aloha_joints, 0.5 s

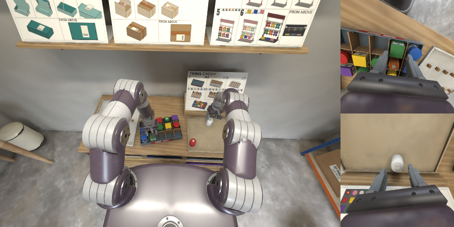R joints 11 72 18 49 1 41 -24, 567 -284 924, 0 1 -100, -22 98 1, 57. L joints -7 41 42 85 0 12 20, 414 144 937, -1 0 -100, -22 98 1, 49. Torso joints 893. Base. Camera 16 2 1757, 57 2 -82, 4 -100 0
[-0.127, 0.722, 0.734, 1.477, -0.008, 0.217, 0.357, 0.52, 0.189, 1.260, 0.306, 0.862, 0.011, 0.713, -0.414, 0.61, 0.893, 0.000, 0.000, 0.000]

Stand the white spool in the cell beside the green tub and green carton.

[-0.126, 0.722, 0.735, 1.477, -0.007, 0.216, 0.357, 0.52, 0.189, 1.360, 0.286, 0.792, 0.011, 0.701, -0.414, 0.61, 0.893, 0.000, 0.000, 0.000]
